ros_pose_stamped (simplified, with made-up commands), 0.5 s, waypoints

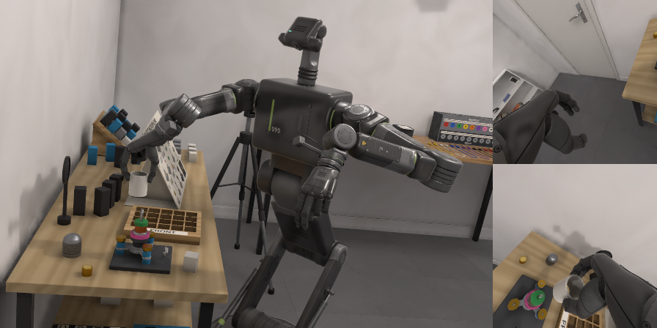R 613 -115 229, 0 0 -100, 58 -81 0, 41, tips 16 16 124, 23 72 125, 6 73 125, -10 43 56, -22 42 51. L 452 327 222, 0 0 -100, -98 -18 0, 45, tips 15 -17 124, 24 -76 125, 6 -77 125, -10 -40 66, -21 -39 59. Base. Camera 1558 889 690, -79 -55 -27, -60 79 14
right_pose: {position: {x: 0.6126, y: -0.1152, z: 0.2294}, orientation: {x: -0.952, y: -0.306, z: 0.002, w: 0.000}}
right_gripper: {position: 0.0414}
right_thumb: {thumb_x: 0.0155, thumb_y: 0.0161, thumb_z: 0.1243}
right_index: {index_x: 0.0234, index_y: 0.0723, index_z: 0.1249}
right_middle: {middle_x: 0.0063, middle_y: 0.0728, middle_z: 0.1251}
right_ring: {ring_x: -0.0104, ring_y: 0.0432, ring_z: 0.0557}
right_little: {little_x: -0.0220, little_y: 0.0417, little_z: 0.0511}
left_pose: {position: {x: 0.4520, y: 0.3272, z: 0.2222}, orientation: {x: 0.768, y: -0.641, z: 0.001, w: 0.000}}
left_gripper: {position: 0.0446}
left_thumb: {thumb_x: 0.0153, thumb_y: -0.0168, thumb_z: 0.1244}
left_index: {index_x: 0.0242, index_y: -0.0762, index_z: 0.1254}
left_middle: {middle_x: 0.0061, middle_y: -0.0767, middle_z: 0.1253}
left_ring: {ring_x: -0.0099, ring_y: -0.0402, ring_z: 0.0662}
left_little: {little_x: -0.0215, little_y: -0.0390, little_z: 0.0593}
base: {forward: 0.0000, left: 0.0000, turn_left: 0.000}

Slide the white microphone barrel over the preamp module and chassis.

right_pose: {position: {x: 0.6240, y: -0.0740, z: 0.2074}, orientation: {x: -0.975, y: -0.224, z: 0.000, w: 0.001}}
right_gripper: {position: 0.0271}
right_thumb: {thumb_x: 0.0172, thumb_y: 0.0374, thumb_z: 0.1202}
right_index: {index_x: 0.0220, index_y: 0.0614, index_z: 0.1223}
right_middle: {middle_x: 0.0059, middle_y: 0.0623, middle_z: 0.1220}
right_ring: {ring_x: -0.0102, ring_y: 0.0427, ring_z: 0.0557}
right_little: {little_x: -0.0212, little_y: 0.0408, little_z: 0.0519}
left_pose: {position: {x: 0.4522, y: 0.3263, z: 0.2221}, orientation: {x: 0.768, y: -0.641, z: 0.001, w: 0.000}}
left_gripper: {position: 0.0450}
left_thumb: {thumb_x: 0.0154, thumb_y: -0.0169, thumb_z: 0.1244}
left_middle: {middle_x: 0.0061, middle_y: -0.0774, middle_z: 0.1251}
left_ring: {ring_x: -0.0100, ring_y: -0.0405, ring_z: 0.0647}
left_little: {little_x: -0.0210, little_y: -0.0391, little_z: 0.0591}
base: {forward: 0.0002, left: 0.0004, turn_left: -0.001}
